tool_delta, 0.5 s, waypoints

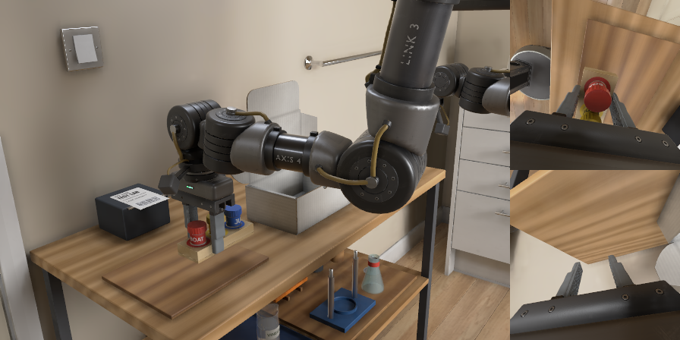R 342 327 1236, -44 71 56, -78 0 -62, 49. L -103 386 775, -1 100 0, -75 0 67, 51. Base. Camera 1265, -1 32 95, 100 4 0

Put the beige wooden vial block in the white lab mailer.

R500500500 L342526454500499500490 B500500500
